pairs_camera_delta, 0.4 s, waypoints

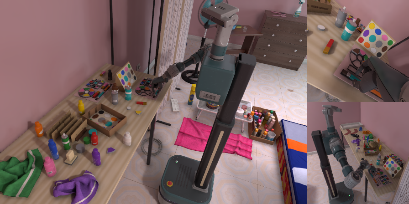R 20 -81 1661, -8 80 60, -94 -27 22, 8, tips 15 31 124, 16 62 125, 6 44 73, -10 40 66, -22 39 59. Base. Camera 988, 9 -79 -61

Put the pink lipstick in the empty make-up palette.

position x=+1 y=-3 z=-2 rotation rx=+0.0 ry=+0.1 rz=+0.0 grip=+4 thumb thumb_x=+0 thumb_y=-4 thumb_z=+0 index index_x=-1 index_y=+4 index_z=+0 middle middle_x=+0 middle_y=+0 middle_z=+1 ring ring_x=+0 ring_y=+0 ring_z=+0 little little_x=+0 little_y=+0 little_z=+0 | base forward=+0 left=+0 turn_left=+0.0
